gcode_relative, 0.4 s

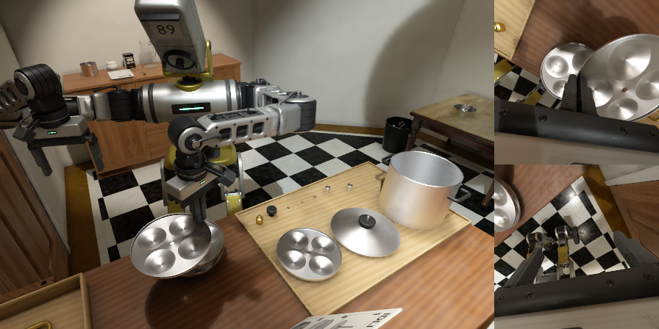R 340 -280 258, 0 0 -100, 0 -100 0, 110. L 469 11 178, 0 0 -100, 70 -72 0, 4. Base. Camera 968 60 638, -83 11 -55, 14 99 -2

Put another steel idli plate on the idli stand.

T2 G91 G1 X-51.1 Y13.6 Z-1.2 A-1.0 B-1.1 C0.4 S0.0
